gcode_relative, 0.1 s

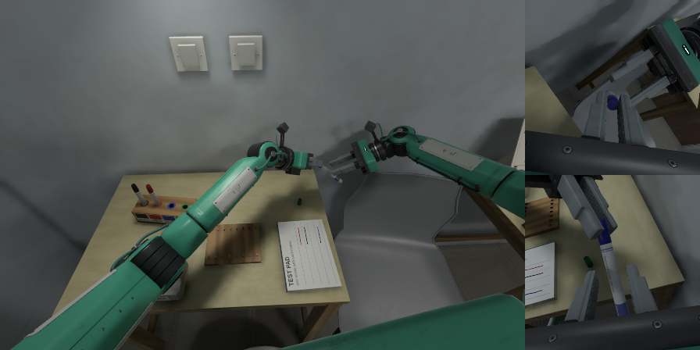R 631 -365 875, 19 82 -54, 97 -24 -3, 33. L 641 -302 896, 13 -89 -45, -76 -38 53, 13. Base. Head -11 46. Camera 136 -19 1416, 68 -14 -72, -20 -98 0

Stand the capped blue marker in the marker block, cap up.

T1 G91 G1 X-0.6 Y-3.7 Z1.1 A-0.8 B1.0 C-2.0 S39.0
T2 G91 G1 X0.5 Y19.8 Z6.4 A1.6 B0.2 C1.5 S0.4
